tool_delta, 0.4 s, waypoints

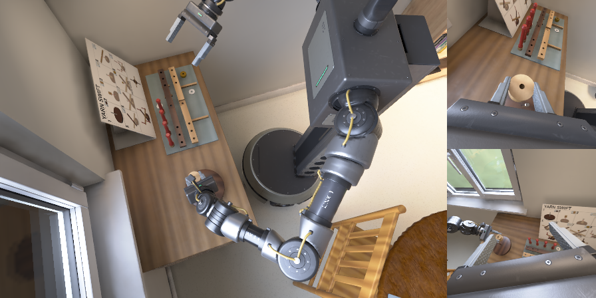R -107 624 566, -60 57 -56, -69 0 73, 110. L -92 991 275, -34 68 65, 89 0 46, 44. Base. Camera 1142, 2 93 37, 100 -2 0

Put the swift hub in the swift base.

R500500500 L485524485500500500490 B500500500
